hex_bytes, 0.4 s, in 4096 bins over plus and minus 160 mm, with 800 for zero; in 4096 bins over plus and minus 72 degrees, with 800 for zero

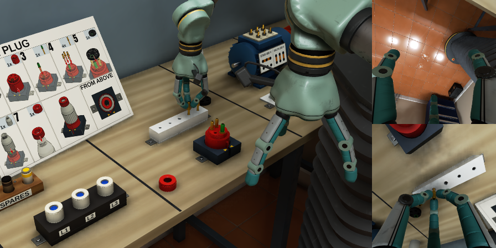R 19 655 1169, 0 100 0, -95 0 30, 10, tips 0 -12 147, 12 7 147, -11 7 147. L 169 424 589, 0 100 0, -7 0 100, 142, tips 0 82 147, 71 -41 147, -71 -41 147. Camera 729, 1 53 85, 100 -2 0

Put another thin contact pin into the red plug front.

800800800800800800FFF80086D7C77777A97AD88F7AA7AC800800800800800800000800800800800800800800800800
